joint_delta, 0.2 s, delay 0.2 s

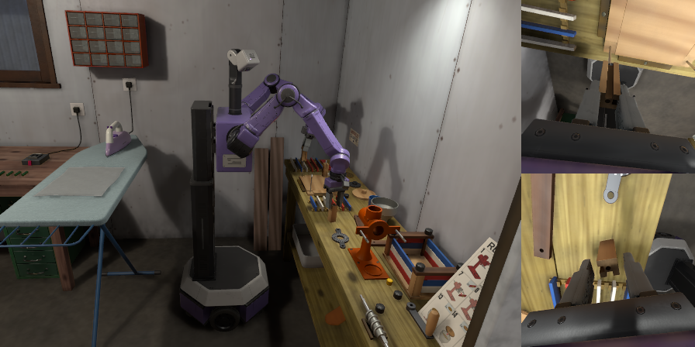R joints 144 3 -18 106 24 -46 -120, 474 -370 82, 0 0 -100, -96 -27 0, 44. L joints 136 25 48 101 -13 -91 -104, 438 108 184, -22 0 -97, 0 -100 0, 26. Torso joints 659. Base. Camera 10 -1675 760, 10 92 -38, 100 -9 4

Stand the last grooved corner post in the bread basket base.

R484506503499495520493500 L495500498502492508498475 B500500500
